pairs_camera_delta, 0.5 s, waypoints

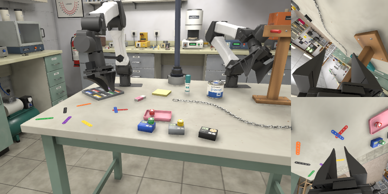R -140 -32 798, 17 97 15, 88 -8 -46, 27. L 471 -85 883, -13 81 -58, 86 38 33, 75. Camera 322, -1 -94 -33

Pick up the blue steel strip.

R: position x=+20 y=+25 z=-15 rotation rx=-6.1 ry=-30.7 rz=+0.9
